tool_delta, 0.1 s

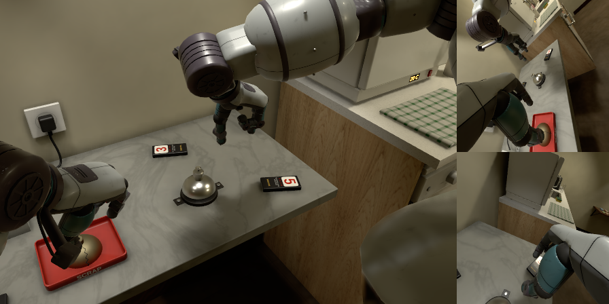R 30 462 725, -11 98 19, 85 -1 53, 39, tips 22 17 153, 21 98 154, 9 55 92. L -206 452 421, -24 95 21, -51 6 -86, 38, tips 22 -18 153, 22 -99 155, 8 -54 93. Camera 640, 1 58 81, 100 -2 0

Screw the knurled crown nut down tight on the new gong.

R486542483498508501500t500500500i500500500m500500500 L499500500500500500499t500500500i500500500m500500500
